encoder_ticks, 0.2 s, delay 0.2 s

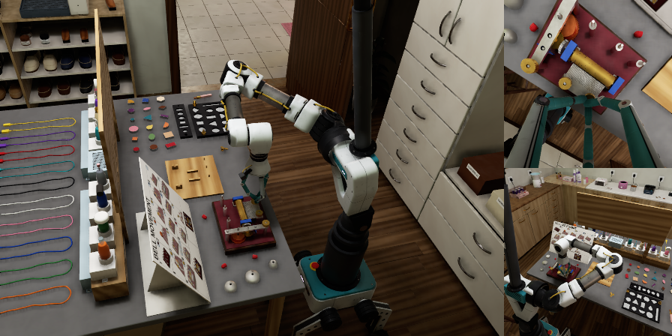R joints 125 40 -96 125 -72 87 -12, 391 -71 74, -1 1 -100, 10 -100 -1, 5, tips 0 -9 197, -5 -1 193, -11 7 198. Torso joints 175. Base. Camera 758 982 1228, -23 -71 -67, -96 26 6
3473,2508,956,3469,1233,3041,1908,5,0,-9,197,-5,-1,193,-11,7,198,175,0,0,2048

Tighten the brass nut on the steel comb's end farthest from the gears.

3472,2510,957,3471,1236,3041,1909,1,0,2,193,-9,-5,191,7,-4,190,176,0,0,2048
